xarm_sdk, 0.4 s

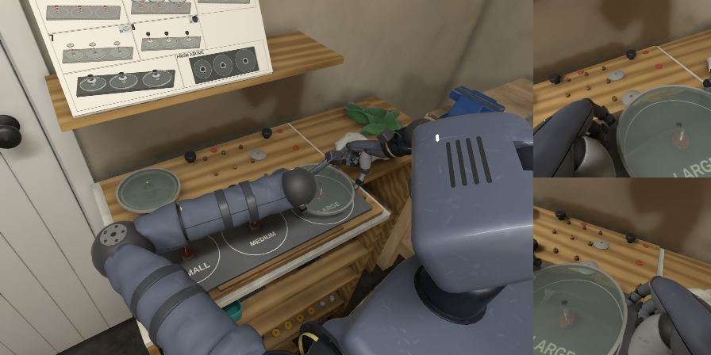R 437 -255 73, 2 41 -91, 100 -4 0, 49, tips 9 4 124, 12 90 125, 7 45 63, -10 43 56, -22 42 51. L 441 -91 71, 0 -41 -91, -100 1 0, 49, tips 8 -4 124, 12 -92 125, 7 -44 65, -10 -42 58, -21 -41 53. Base. Camera 11 306 671, 59 -43 -68, -54 -84 5
right.set_servo_cartesian([436.8, -255.2, 72.8, 180.0, -24.4, 87.6])
right.set_gripper_position(432)
right.move_thumb(9.0, 3.8, 124.3)
right.move_index(11.8, 90.3, 125.1)
right.move_middle(6.7, 44.9, 62.8)
right.move_ring(-10.5, 42.6, 56.3)
right.move_little(-21.9, 42.0, 51.4)
left.set_servo_cartesian([440.6, -91.5, 71.0, -179.9, -24.2, -90.4])
left.set_gripper_position(436)
left.move_thumb(8.5, -3.7, 123.9)
left.move_index(11.6, -91.5, 125.0)
left.move_middle(6.7, -44.2, 65.1)
left.move_ring(-9.9, -41.9, 58.2)
left.move_little(-21.5, -40.9, 52.7)
base.move(0.0, 0.0, 0.0)

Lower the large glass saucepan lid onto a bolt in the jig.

right.set_servo_cartesian([431.8, -252.5, 70.3, 180.1, -24.9, 88.6])
right.set_gripper_position(295)
right.move_thumb(15.0, 12.5, 125.3)
right.move_index(15.7, 80.4, 126.1)
right.move_middle(6.7, 43.9, 65.4)
right.move_ring(-10.5, 42.1, 58.3)
right.move_little(-20.9, 41.0, 52.9)
left.set_servo_cartesian([435.9, -101.2, 69.5, -179.9, -24.8, -91.4])
left.set_gripper_position(306)
left.move_thumb(14.9, -7.1, 125.0)
left.move_index(15.1, -86.3, 126.0)
left.move_middle(6.7, -43.7, 69.2)
left.move_ring(-9.9, -40.9, 61.2)
left.move_little(-21.4, -39.7, 56.2)
